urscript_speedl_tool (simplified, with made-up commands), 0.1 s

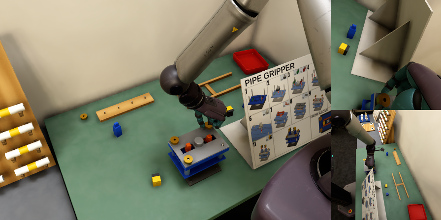R 134 681 575, 0 100 1, 99 0 12, 9, tips 16 29 124, 17 63 125, 6 45 63, -10 43 56, -22 42 51. Camera 807, 0 73 68, 100 0 0

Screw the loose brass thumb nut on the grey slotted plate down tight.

speedl(in_tool([0.006, -0.001, -0.001, -0.01, -0.01, 1.95]), a=5)
rq_move(255)
set_thumb([0.001, -0.039, 0.019])
set_index([-0.010, 0.020, 0.020])
set_middle([0.000, 0.000, 0.000])
set_ring([0.000, 0.000, 0.000])
set_little([0.000, 0.000, 0.000])
